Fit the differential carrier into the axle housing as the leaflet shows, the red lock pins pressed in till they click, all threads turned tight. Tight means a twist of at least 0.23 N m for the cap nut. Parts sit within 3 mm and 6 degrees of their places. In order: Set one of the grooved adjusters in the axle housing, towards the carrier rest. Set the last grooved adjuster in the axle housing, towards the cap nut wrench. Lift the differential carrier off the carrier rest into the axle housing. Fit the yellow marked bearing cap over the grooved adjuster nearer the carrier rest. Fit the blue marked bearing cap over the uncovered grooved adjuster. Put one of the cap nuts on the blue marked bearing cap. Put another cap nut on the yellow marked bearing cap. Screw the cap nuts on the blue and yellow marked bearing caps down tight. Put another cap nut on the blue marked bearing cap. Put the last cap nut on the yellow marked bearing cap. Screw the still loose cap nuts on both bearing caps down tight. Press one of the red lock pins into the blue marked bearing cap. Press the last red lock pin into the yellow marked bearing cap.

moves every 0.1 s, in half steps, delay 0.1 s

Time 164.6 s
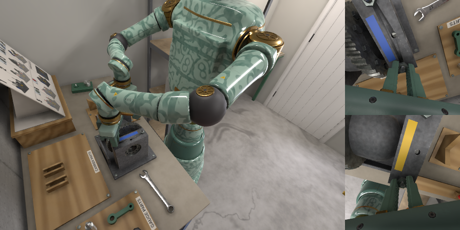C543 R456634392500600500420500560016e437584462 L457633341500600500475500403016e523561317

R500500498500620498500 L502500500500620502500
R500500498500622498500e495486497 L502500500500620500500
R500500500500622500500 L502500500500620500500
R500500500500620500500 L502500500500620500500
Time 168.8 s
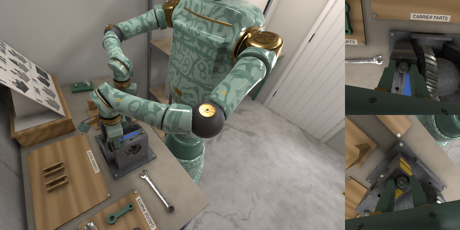C543 R456634392501600500599499515027e433575461 L458634341500600500448500586027e526571318

R500498502500380502500 L500498502500380500500
R500498500500380502500 L502498502500380500500
R502500500500380502500 L502500500500380500500
R500500500500380500500e510520502 L500500500500380498500
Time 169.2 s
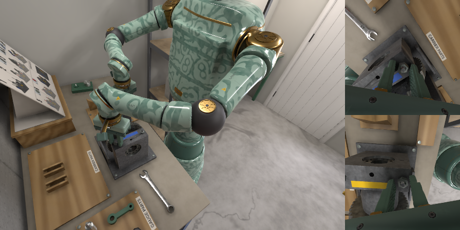C543 R456634392500600500543500590027e435579461 L458633341500600500400500505027e525568317

R500500500500380500500 L500500500500380498500
R502500502500380500500 L500498500500380500500e495476497
R502500502500378502500 L502498500500378500500
R500498500500380502500 L502498500500380500500
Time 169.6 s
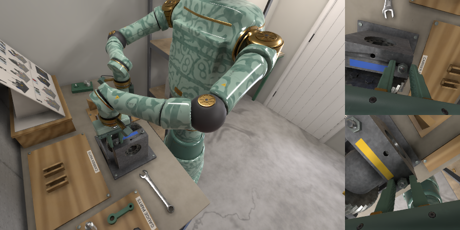C543 R456634392500600500458500591027e436582462 L458634341500600500432500426027e524563316

R500500500500380500500 L500498502500380498500
R500500500500380500500e510520502 L500498502500380498500
R502500500498380500500 L500498500500380500500
R502498500498380500500 L502498500500380500500
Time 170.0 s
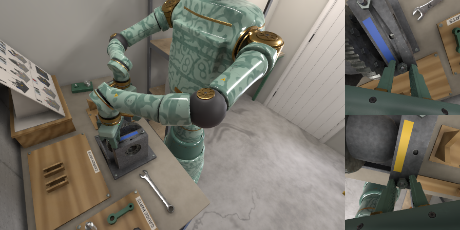C543 R456634392500600500404500526027e438586462 L457634341500600500512500401027e523560316

R500498500500380502500 L502498500500378500500
R500500500500380502500e512520500 L500498500500380500500
R502500502500378500500 L500500500500380500500
R502500502500402500500 L500500500502402500500
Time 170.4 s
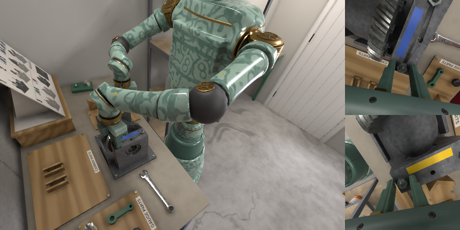C543 R456634392500600500418500443027e440589462 L458634341500600499584500446027e522556317

R500498500500448500500 L500498500502446500500
R500500500500484500500 L500498500
hold
R502500500
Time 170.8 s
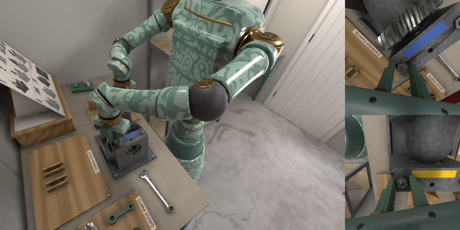C543 R456634392500600500434500425027e441590462 L457633341499600500595501468027e522555317

R502498500500500500473 L502498502500502500473
hold
hold
hold
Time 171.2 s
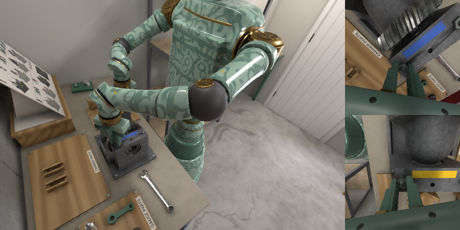C543 R456634392500600500434500425016e441590462 L457633341500600500594501467016e522555317

R500498500500522500500 L500500498498522500500
R500498500500568500500 L502500498498566500500e500504500
R500498500500606500500 L502500498500604500500
R500498500500618500500e492488500 L502500498500618500500
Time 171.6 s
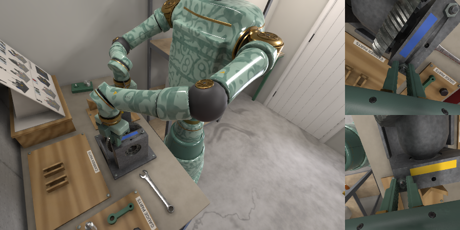C543 R456634392500600500409500459016e439588462 L457633341500600500573500431016e522557316

R500498500500620500500 L502500500500620500500
R500498500500620500500 L502500500500620500500
R500498500500622500500 L502500500500622502500
R500498500500620500500e494486499 L502500500500620502500
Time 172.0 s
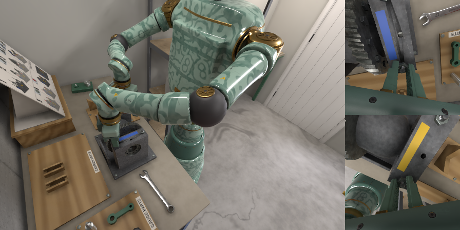C543 R456634392500600500410500543016e437585462 L457633341500600500494500400016e524561316

R500498500500620500500 L502500500500620500500
R500498498500620500500 L502500500500620500500
R500498498500622498500 L502500500500622500500
R500498498500622498500 L502500500500620500500
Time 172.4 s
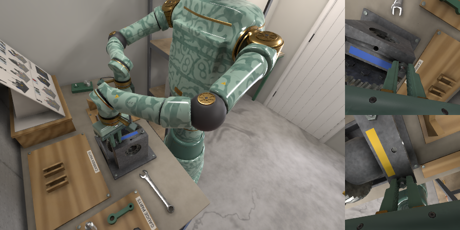C543 R456634392499600500465500594016e436582462 L457633341500600500427500432016e524564317

R500498498500620500500e494490499 L502500500500620500500
R500498498500620500500 L502500500500620500500
R500498498500620500500 L504502501500620500500
R500498498500620500500 L504502501502622500500
